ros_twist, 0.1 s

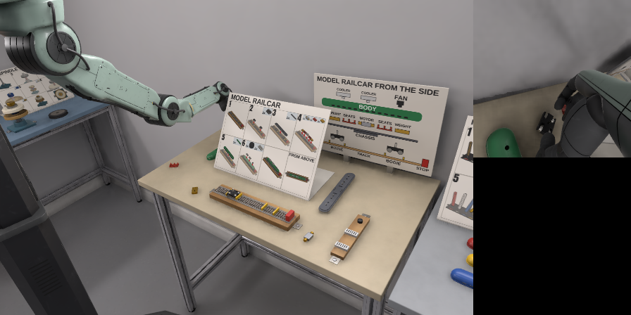R 771 173 21, 0 0 -100, 73 -68 0, 29, tips 22 23 129, 22 90 130, 8 52 89, -13 48 80. Base. Camera -63 -879 723, 49 71 -51, 78 -62 -12

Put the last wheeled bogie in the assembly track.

twist: {linear: {x: 0.009, y: 0.003, z: -0.065}, angular: {x: 0.00, y: 0.00, z: 0.00}}
gripper: {position: 0.029}
thumb: {thumb_x: 0.000, thumb_y: 0.000, thumb_z: 0.000}
index: {index_x: 0.000, index_y: 0.000, index_z: 0.000}
middle: {middle_x: 0.000, middle_y: 0.000, middle_z: 0.000}
ring: {ring_x: 0.000, ring_y: 0.000, ring_z: 0.000}
cmd_vel: {linear: {x: 0.000, y: 0.000}, angular: {z: 0.00}}
